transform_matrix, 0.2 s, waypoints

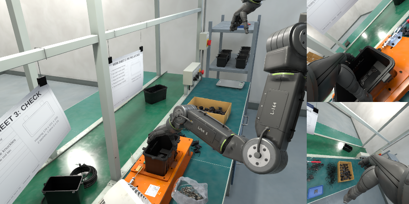R 474 57 1345, 0 0 -100, 100 0 0, 81, tips 13 -10 103, 18 89 104, 3 90 105, -11 90 102, -24 88 86. L 346 477 940, 2 1 -100, -80 -60 -3, 81, tips 13 13 101, 18 -99 98, 3 -95 102, -11 -94 100, -23 -90 85. Camera -404 786 1502, 86 -31 -41, -35 -93 -3
right matrix: -0.001 1.000 -0.002 0.474 1.000 0.001 -0.002 0.057 -0.002 -0.002 -1.000 1.345; gripper: 0.081; thumb: 0.013 -0.010 0.103; index: 0.018 0.089 0.104; middle: 0.003 0.090 0.105; ring: -0.011 0.090 0.102; little: -0.024 0.088 0.086
left matrix: 0.600 -0.799 0.025 0.346 -0.800 -0.600 0.012 0.477 0.005 -0.027 -1.000 0.940; gripper: 0.081; thumb: 0.013 0.013 0.101; index: 0.018 -0.099 0.098; middle: 0.003 -0.095 0.102; ring: -0.011 -0.094 0.100; little: -0.023 -0.090 0.085

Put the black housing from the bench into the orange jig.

right matrix: 0.000 1.000 -0.002 0.474 1.000 0.000 -0.001 0.056 -0.001 -0.002 -1.000 1.345
left matrix: 0.601 -0.799 0.025 0.346 -0.800 -0.600 0.013 0.478 0.005 -0.027 -1.000 0.938; thumb: 0.011 0.004 0.103; index: 0.018 -0.094 0.100; middle: 0.003 -0.089 0.104; ring: -0.011 -0.089 0.102
